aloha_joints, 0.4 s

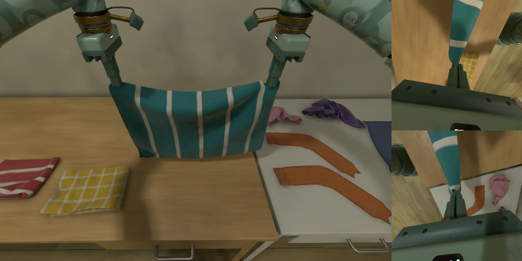R joints 102 29 -75 72 145 -141 9, 554 -204 1181, 0 0 -100, 100 -1 0, 3. L joints 106 31 -82 73 145 -135 4, 552 212 1182, 0 0 -100, -100 -1 0, 1. Torso joints 371. Base. Head 0 45. Camera 136 0 1411, 71 0 -71, 0 -100 0
[1.856, 0.547, -1.424, 1.272, 2.532, -2.348, 0.063, 0.01, 1.786, 0.512, -1.307, 1.255, 2.533, -2.465, 0.154, 0.02, 0.371, 0.000, 0.000, 0.000, 0.000, 0.784]

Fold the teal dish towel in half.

[1.825, 0.589, -1.378, 1.360, 2.412, -2.290, 0.051, 0.02, 1.707, 0.557, -1.230, 1.371, 2.367, -2.387, 0.130, 0.03, 0.371, 0.000, 0.000, 0.000, -0.001, 0.785]
